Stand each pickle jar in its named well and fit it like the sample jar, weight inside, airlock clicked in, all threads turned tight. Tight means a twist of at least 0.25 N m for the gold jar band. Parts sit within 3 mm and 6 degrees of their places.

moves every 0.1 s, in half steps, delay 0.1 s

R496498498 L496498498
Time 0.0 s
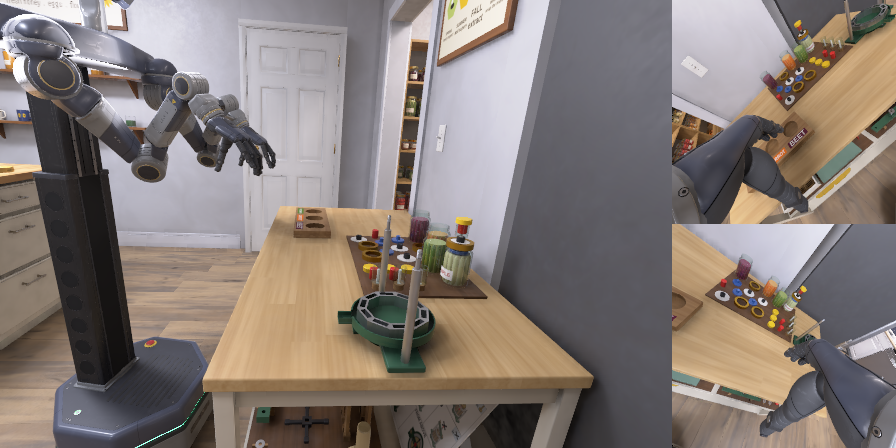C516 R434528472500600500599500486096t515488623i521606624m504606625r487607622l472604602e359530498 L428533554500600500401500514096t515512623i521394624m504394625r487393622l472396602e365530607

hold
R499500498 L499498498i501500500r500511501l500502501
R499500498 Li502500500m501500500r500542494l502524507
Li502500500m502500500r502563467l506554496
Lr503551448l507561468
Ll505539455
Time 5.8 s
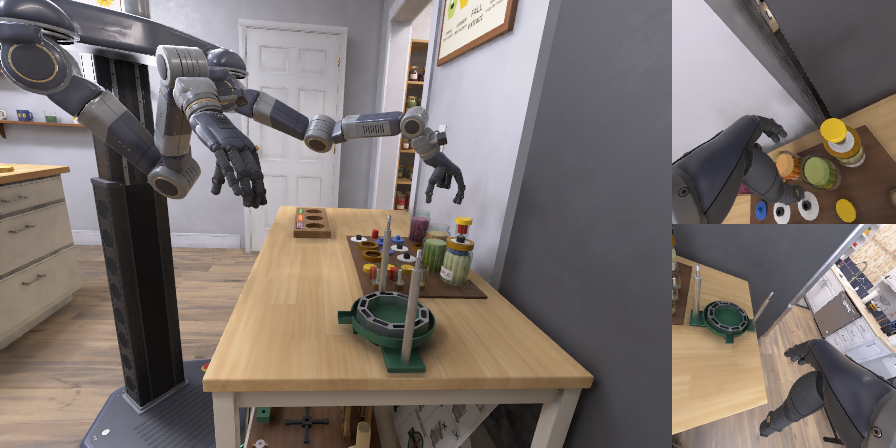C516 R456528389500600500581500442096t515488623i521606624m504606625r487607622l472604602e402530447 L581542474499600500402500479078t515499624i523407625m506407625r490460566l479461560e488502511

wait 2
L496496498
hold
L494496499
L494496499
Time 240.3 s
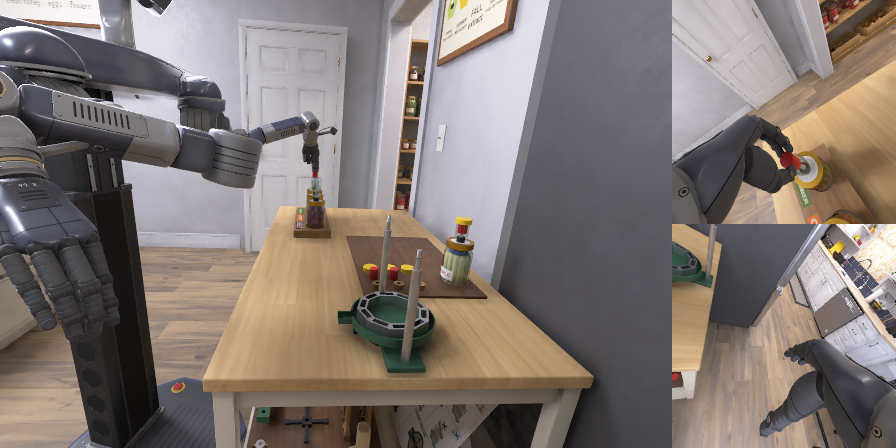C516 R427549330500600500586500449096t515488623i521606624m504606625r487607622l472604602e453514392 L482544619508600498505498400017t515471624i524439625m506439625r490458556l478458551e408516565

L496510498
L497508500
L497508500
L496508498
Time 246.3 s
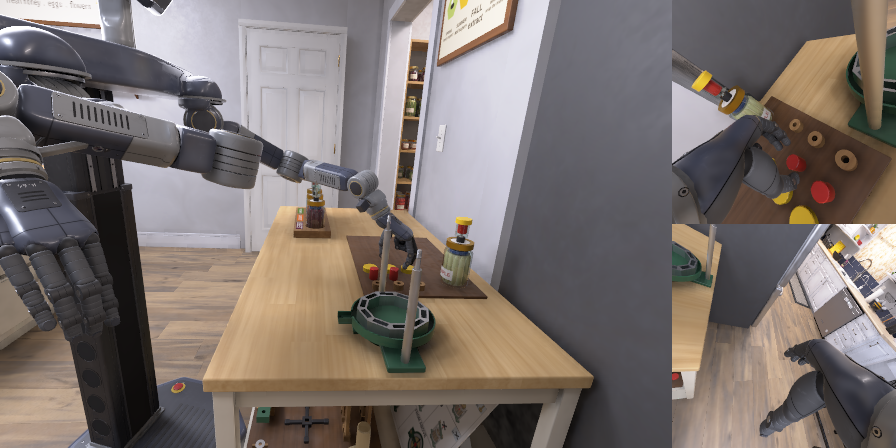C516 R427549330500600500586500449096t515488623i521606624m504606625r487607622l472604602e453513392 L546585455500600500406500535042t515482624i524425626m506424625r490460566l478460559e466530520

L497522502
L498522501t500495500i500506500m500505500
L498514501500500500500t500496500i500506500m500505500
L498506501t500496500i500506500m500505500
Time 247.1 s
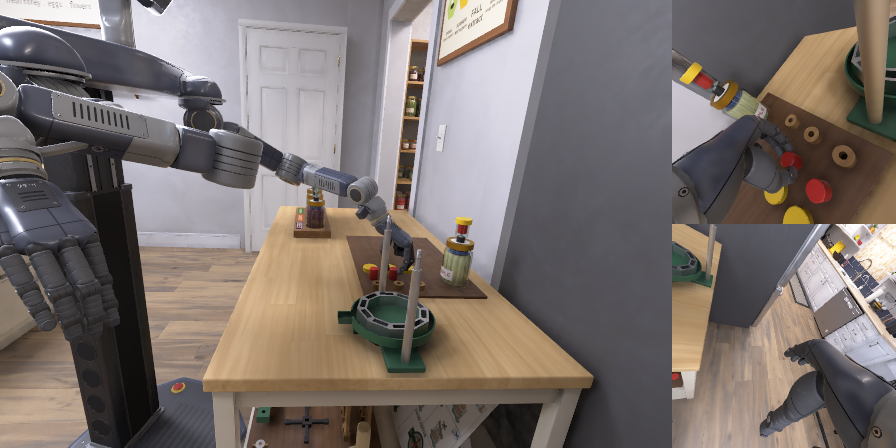C516 R427549330500600500586500449096t515488623i521606624m504606625r487607622l472604602e453513392 L546590455500600500406500535021t515473625i524438626m506437625r490460566l478460559e465532520

L497496500m500505500
L497482502t500497499i499503499m500501499e504488505
L493462510500496500500t501492498i499505499m500501499e503482515
L485446531500488500500t501488497i499506498m500502498r500500497l501500498e495482531
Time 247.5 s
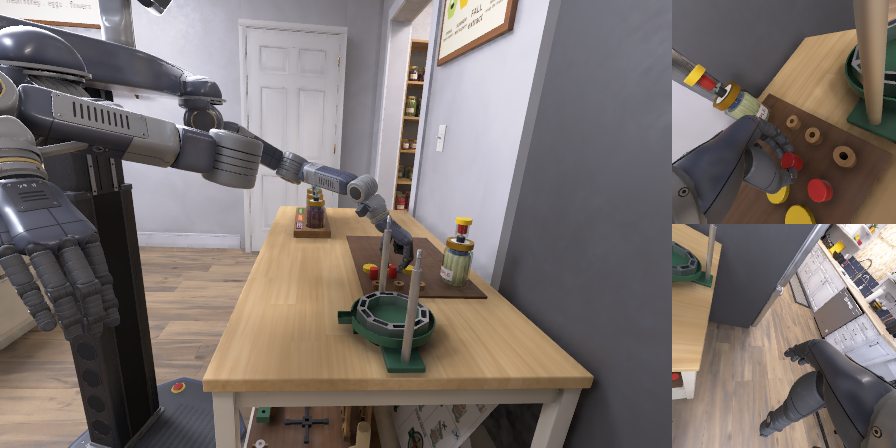C516 R428549330500600500586500449096t515488623i521606624m504606625r487607622l472604602e453514392 L546586456500600500406500534020t515473624i524439626m506439625r490460566l478460559e465530522

L475438551500480500500e485484543
L465440568500474500500t501490498i499507498m500504499r500500497l501499497e474488552
L460448577500470500500t502489498m500504499r500500497e468492554
L459454582500466500500t502488498i498508498l500500498e465494551
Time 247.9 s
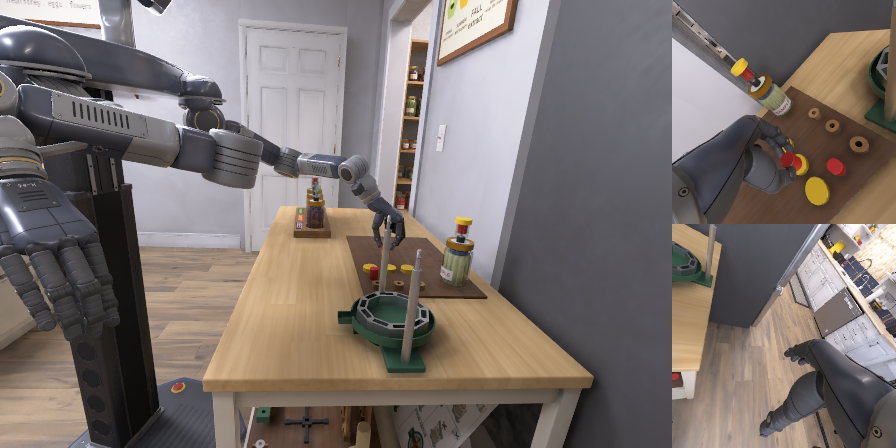C516 R427549330500600500586500449096t515488623i521606624m504606625r487607622l472604602e453513392 L539574470501600500401501515018t514472624i524440626m506439625r490459562l479460556e459528533

L459458585500466503500t502487497m500505498r500500497l500500498e463496547
L459462585500466503500l500500498e462494546
L457464586501466502500r500499497l500499498
L458466588501464502500
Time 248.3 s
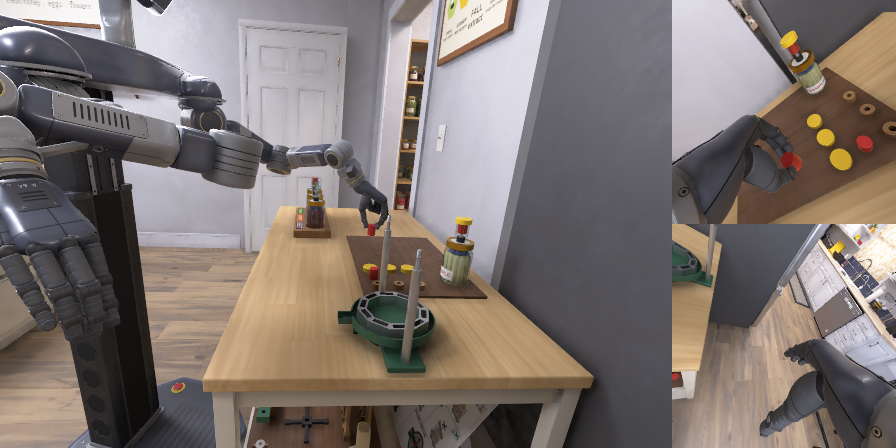C516 R427549330500600500586500449096t515488623i521606624m504606625r487607622l472604602e453514392 L530565490500600500401500489018t515472624i524439626m507439625r490459559l478459554e450527544

L458466588500464500500t502488497r500499498l500499498
L455466588500466500500e458490534
L455466588501466502500r500499498l500499498e459486533
L455468588501464502500e461488529
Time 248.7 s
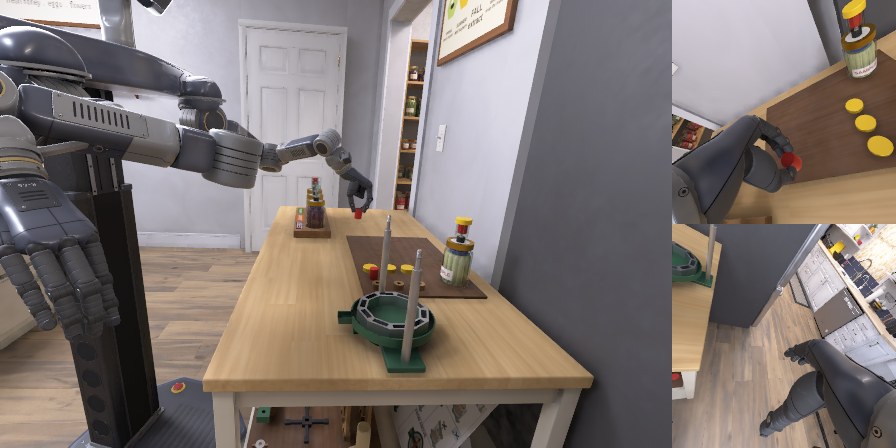C516 R427549330500600500586500449096t515488623i521606624m504606625r487607622l472604602e453513392 L521558509501600500407501463018t515472625i524439626m507439625r490458557l478458552e439526552

L457468586501464502500
L458466588501466502500
L457466586498466501500
L457466586500464500500e463486520
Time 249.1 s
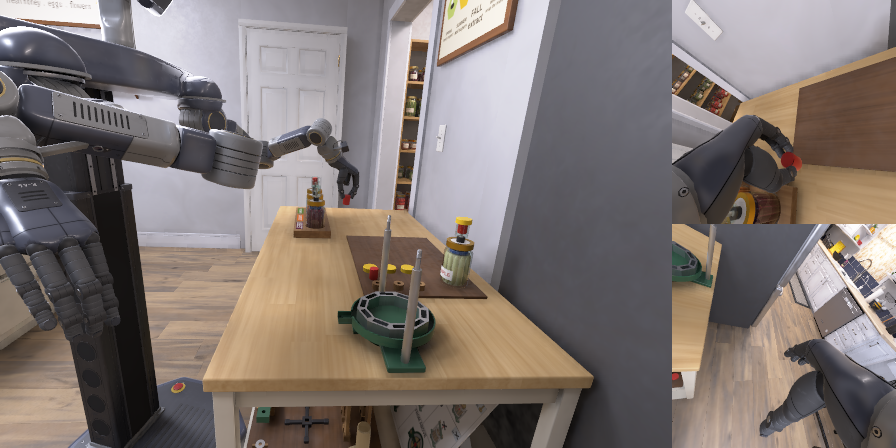C516 R427549330500600500586500449096t515488623i521606624m504606625r487607622l472604602e453514392 L512550529500600499421500439018t515472625i524439626m507439625r490458556l478458551e430524558

L457466586501464502500e464482519
L457466586501466502500e463484517
L457466586500466500500e466484515
L457468586500464500500e468482514
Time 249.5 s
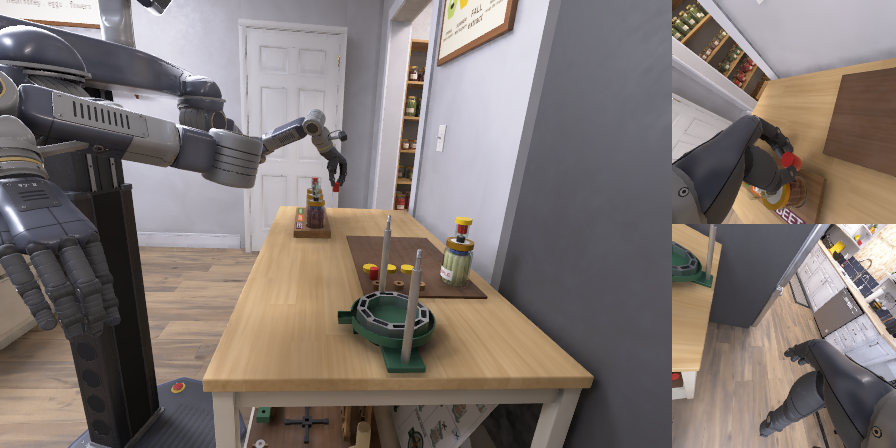C516 R427549330500600500586500449096t515488623i521606624m504606625r487607622l472604602e453514392 L502543549501600500440500420018t515472625i524439626m507439625r490458556l478458551e421521562

L457468586501464502500
L457468586501466502500
L457472586500466500500
L455478588502464499500e472484509
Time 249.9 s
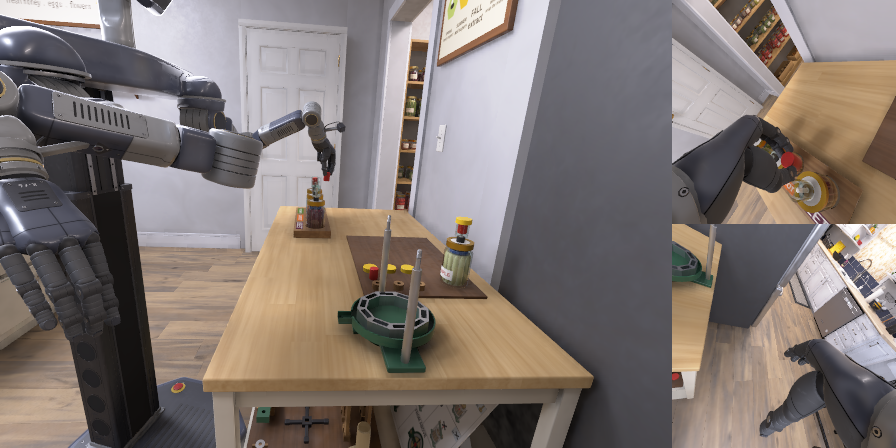C516 R427549330500600500586500449096t515488623i521606624m504606625r487607622l472604602e453513392 L493537569500600499464499407018t515472625i524439626m507439625r490458556l478458551e414518564

L456486585503464500500e476482508
L458500578501468502500
L465514568500474500500
L478524544502482499500
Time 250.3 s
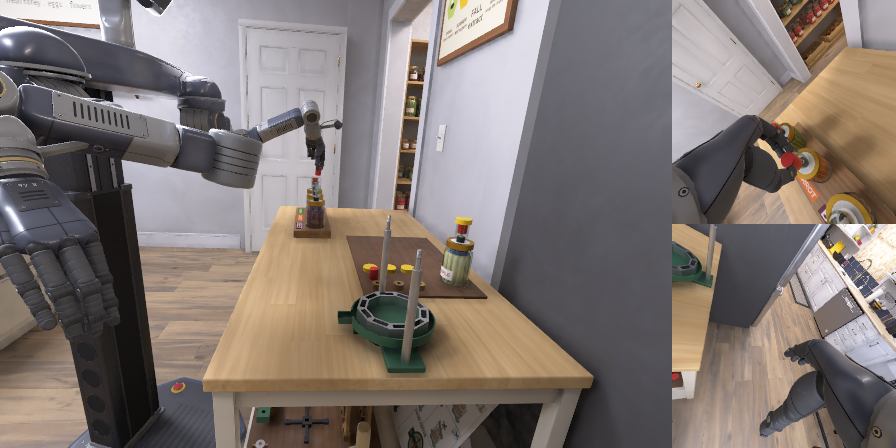C516 R427549330500600500586500449096t515488623i521606624m504606625r487607622l472604602e453514392 L485537587500600500488500401018t515472625i524439626m507439625r490458556l478458551e409516565

L489528516
L495516504500498500500
hold
hold
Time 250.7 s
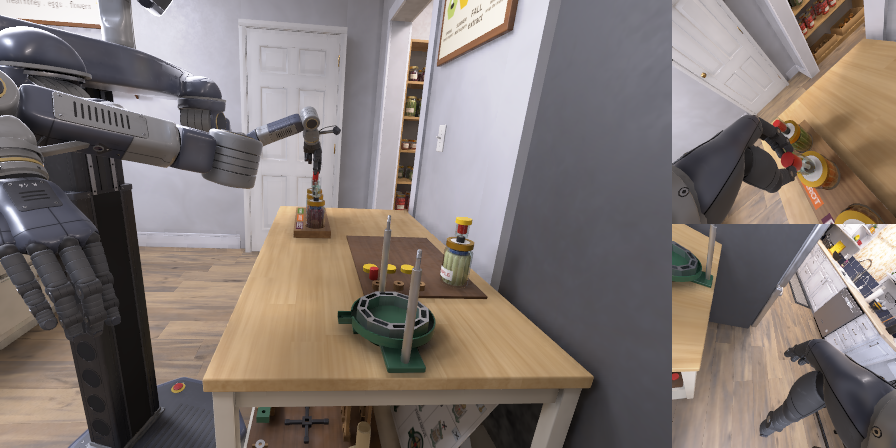C516 R428549330500600500586500449096t515488623i521606624m504606625r487607622l472604602e453514392 L484541589500600499491499400018t515472625i524439626m507439625r490458556l478458551e408519564

hold
hold
L498498497
hold
hold
L496498498
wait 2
L497498500500500497500
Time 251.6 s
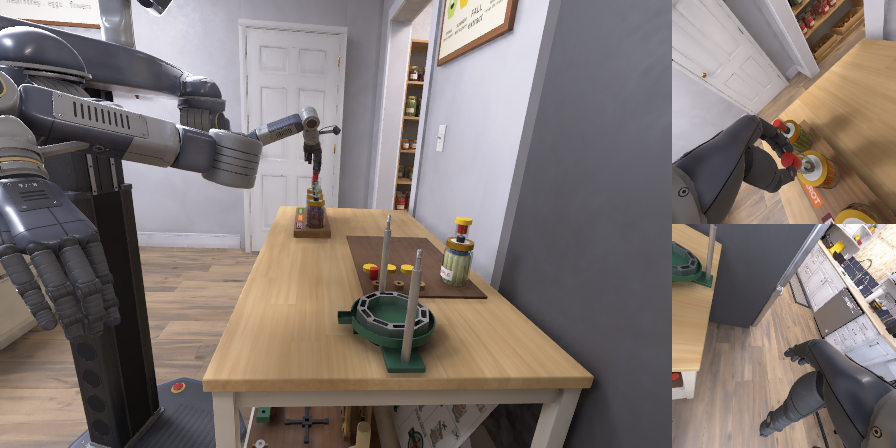C516 R427549330500600500586500449096t515488623i521606624m504606625r487607622l472604602e453514392 L483541589500600500491500400018t515472625i524439626m507439625r490458556l478458551e408519564

L497500502497500492500
L495502504493500490500
L495504504493500490500
L495506504494500492500
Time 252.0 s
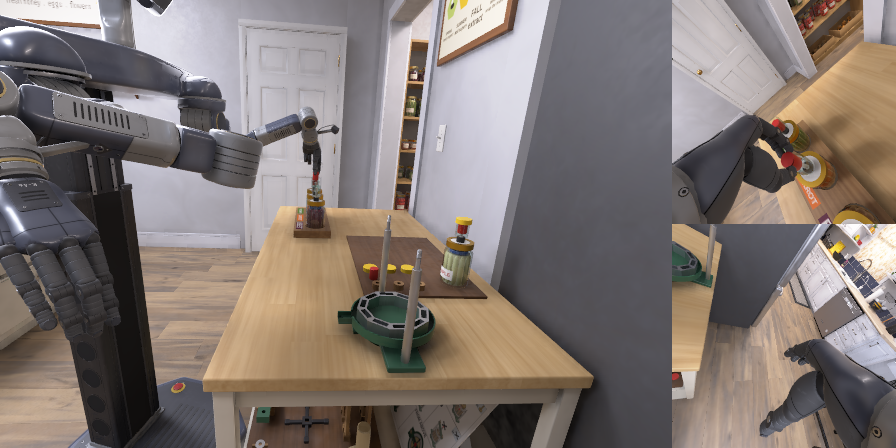C516 R427549330500600500586500449096t515488623i521606624m504606625r487607622l472604602e453514392 L483542589505600496491497400018t515472625i524439626m507439625r490458556l478458551e405521563

L496508501e492504499
L497508500
L498508497
L498510497
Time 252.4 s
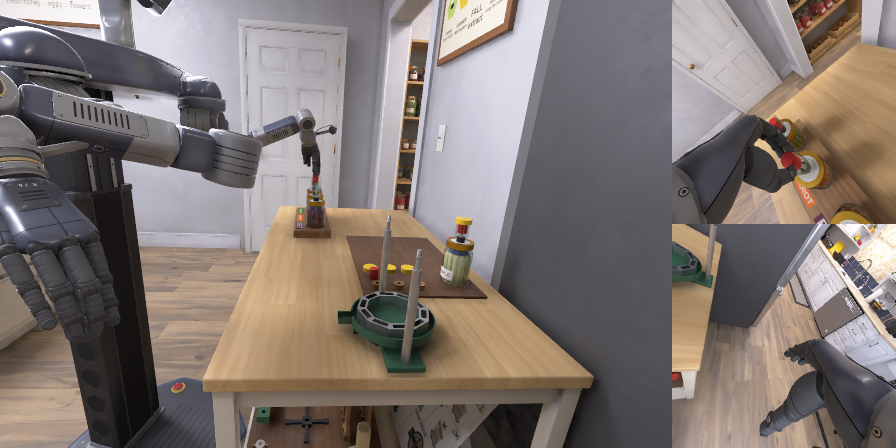C516 R427549330500600500586500449096t515488623i521606624m504606625r487607622l472604602e453514392 L483544590508600494491495401018t515472625i524439626m507439625r490458556l478458551e404522563

L497510500
L497510500
L496510498
L498506497
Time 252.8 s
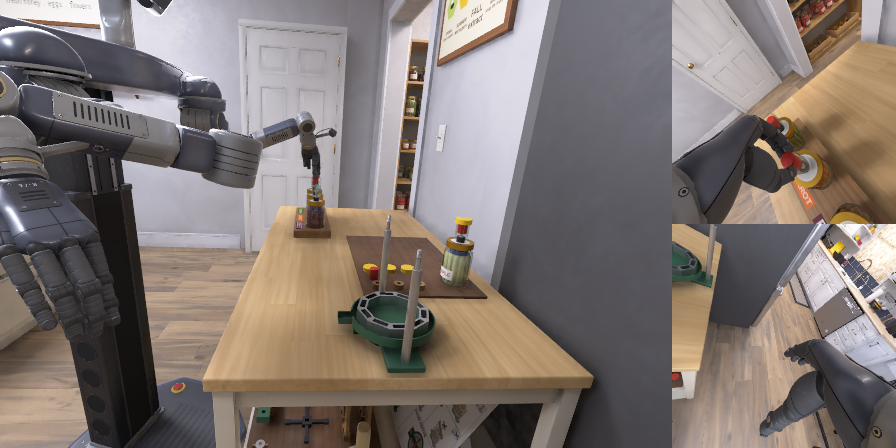C516 R427549330500600500586500449096t515488623i521606624m504606625r487607622l472604602e453514392 L483547590508600494491495401018t515472625i524439626m507439625r490458556l478458551e403524562

hold
Lt501488497m499504499r499499500
L497498500
Li499508497
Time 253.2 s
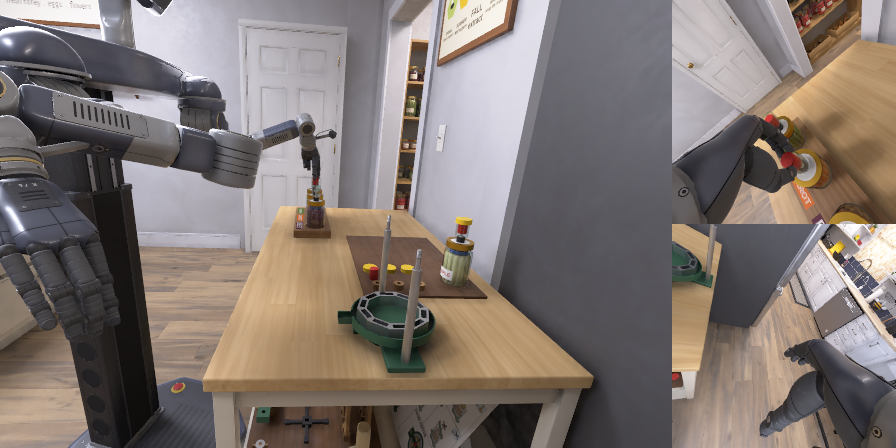C516 R427549330500600500586500449096t515488623i521606624m504606625r487607622l472604602e453514392 L483547590508600494491495401018t515472625i524439626m506439625r490457556l478458551e403524562

Lt501495499i500504499m500502499
L497500500t500501500i500499500m501500500r501501500
L497502500t500502500i499498500m501498500
Lt500502500i499497500m500496500
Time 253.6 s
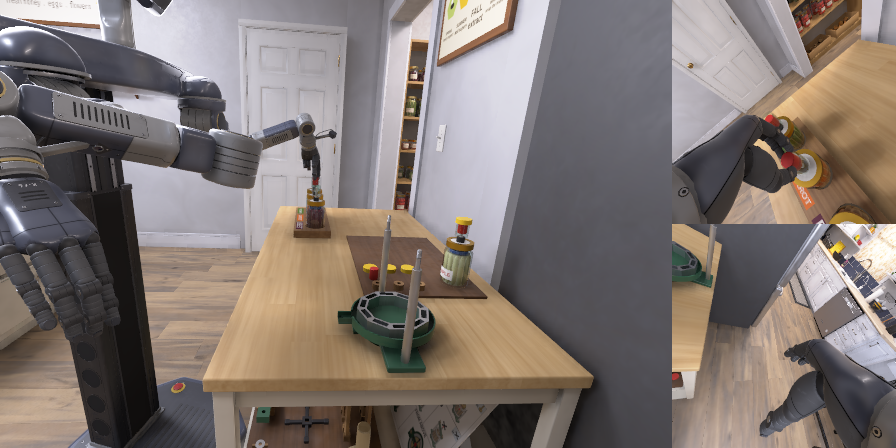C516 R427549330500600500586500449096t515488623i521606624m504606625r487607622l472604602e453514392 L483547590508600494491495401020t515474625i524439626m506440625r490458556l478458551e403524562

Lt500503500i500496500m500494500
L499494498t500507500i500489500m500488501r500501502l500501502
L498480497t500508500i500488500m500484501r500501503l500501503
L499464496t500505499i500491499m500490500r500501507l501502506
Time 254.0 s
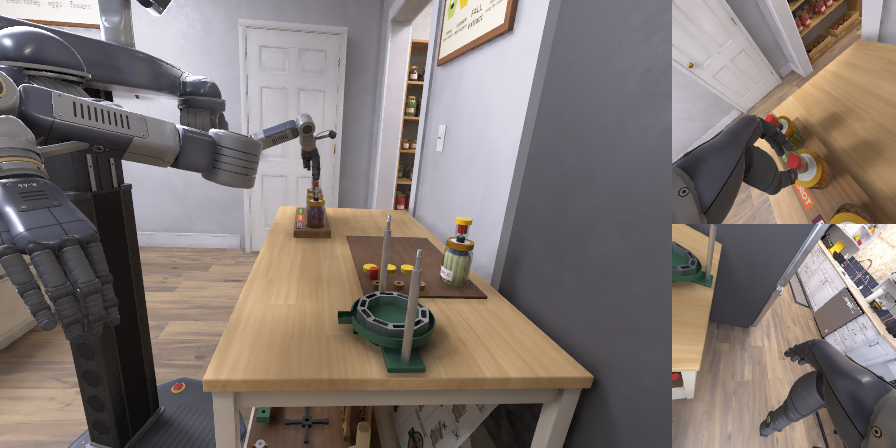C516 R428549330500600500586500449096t515488623i521606624m504606625r487607622l472604602e453514392 L483547590508600494491495401033t515479625i524431626m506431625r491459557l478458552e404524562

L507458475500506500500t500502500m500497500l501501503e509476508
L517464443501516502500
L527480418501522502500r499500502l500500502
L531502407501524502500t500499500r499500502
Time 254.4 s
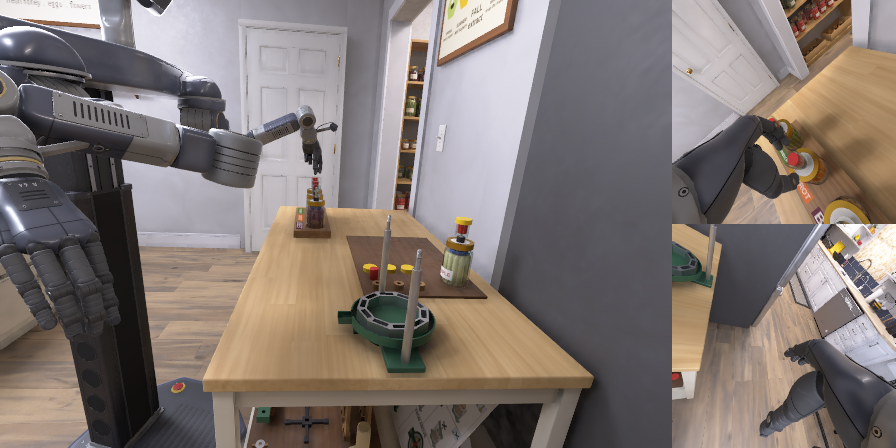C516 R427549330500600500586500449096t515488623i521606624m504606625r487607622l472604602e453514392 L486539581507600494483496402043t515483625i524425625m506424625r491459563l479460556e408521563

L533518403501526502500e528512494
L533524403500526500500r500500502l500500502e530510493
L532526405500526500500e533516491
L530530406501526502500e539516489
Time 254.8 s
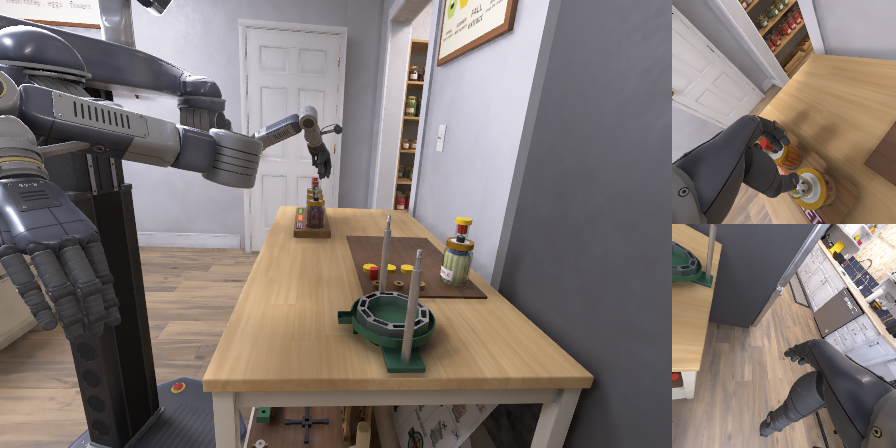C516 R428549330500600500586500449096t515488623i521606624m504606625r487607622l472604602e453513392 L494543560505600494464496407042t515482625i524424625m506425625r490460566l478460558e415524562

L530532406501524502500l501501501e542514486
L532532405500524500500e545514484
L532532405502526499500
L531532407503526500500
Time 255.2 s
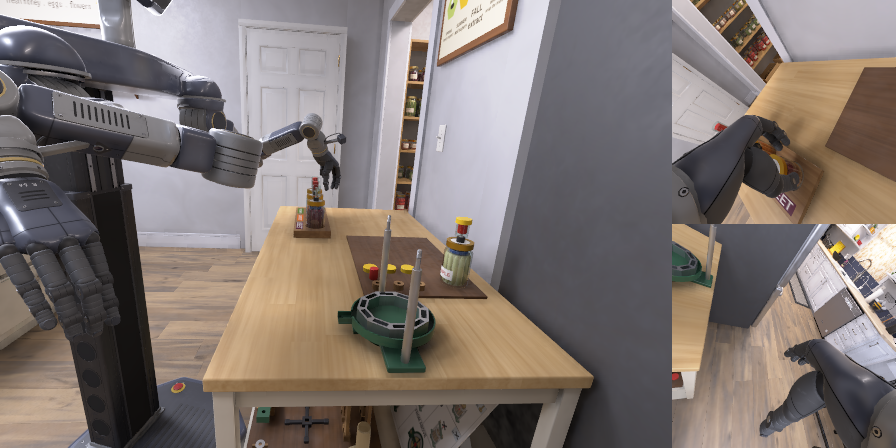C516 R427549330500600500586500449096t515488623i521606624m504606625r487607622l472604602e453514392 L501551539503600495447497415042t515482625i524424625m506425625r490460566l479461560e424527558

L530532406501526502500
L531532407500524500500e553508474
L531532407502524499500e553502474
L530532406502526499500
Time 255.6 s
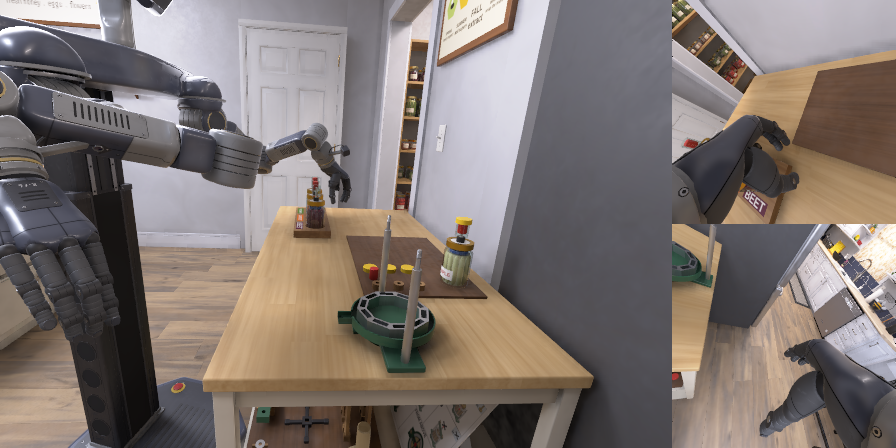C516 R428549330500600500586500449096t515488623i521606624m504606625r487607622l472604602e453513392 L509559519501600496432498427042t515482625i524424625m506425625r490460566l479461560e436529553

L530532406501526502500
L531532407503526500500
L531532407502524499500e552504456
L530532406502524499500e551502455
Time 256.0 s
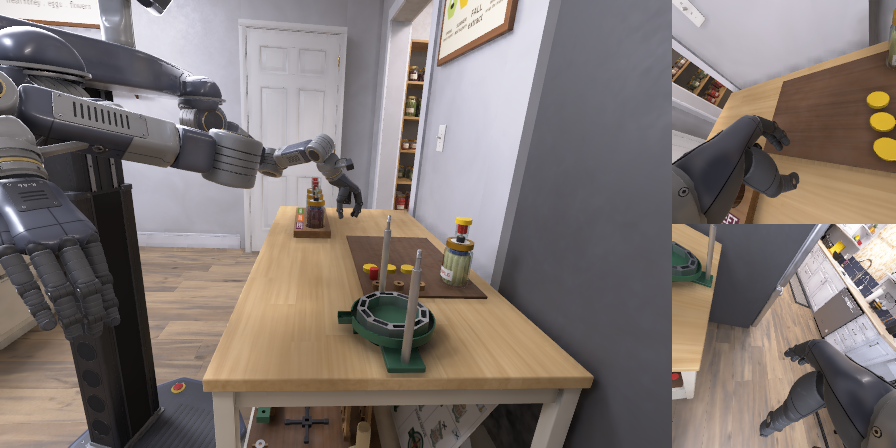C516 R427549330500600500586500449096t515488623i521606624m504606625r487607622l472604602e453513392 L516566498500600498418498442042t515482625i524424625m506425625r490460566l479461560e448531543

L530532406502526499500e549502452
L531534407500526500500e546502448
L531534407502524499500e544502445
L529534409500524497500e540504440
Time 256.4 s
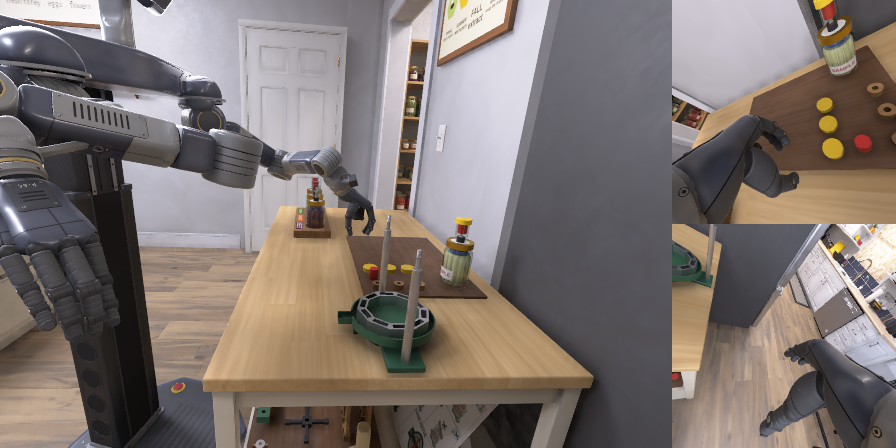C516 R427549330500600500586500449096t515488623i521606624m504606625r487607622l472604602e453514392 L524574477499600499409499459042t515482625i524424625m506425625r490460566l479461560e459531532

L529534414500524497500e534504442
L526534421502522499500e530502443
L521530437500516500500e522504452
L513524460499510498500e512504469
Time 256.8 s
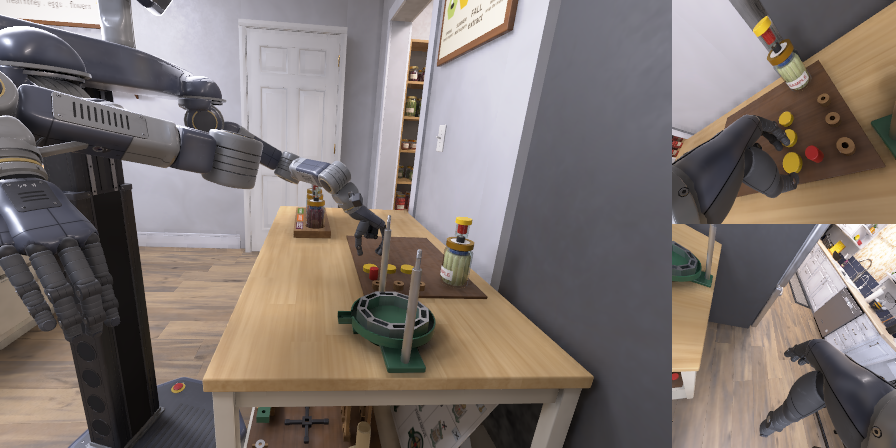C516 R427549330500600500586500449096t515488623i521606624m504606625r487607622l472604602e453513392 L530582458499600501403499475042t515482625i524424625m506425625r490460566l479461560e465532519

L506514481499506498500
hold
L498500501
hold
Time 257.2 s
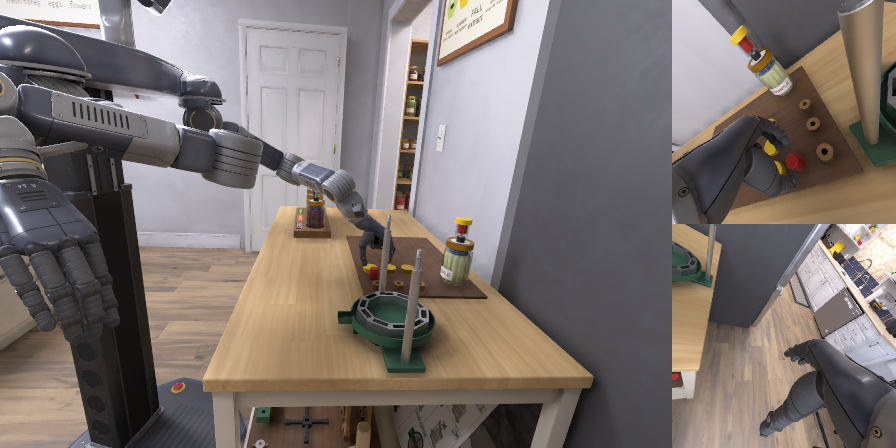C516 R427549330500600500586500449096t515488623i521606624m504606625r487607622l472604602e453513392 L532585454500600500402500479042t515482625i524424625m506425625r490460566l479461560e466532518

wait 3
L498498501
hold
hold
L500512503t500495500i500504500m500505500
L499524506
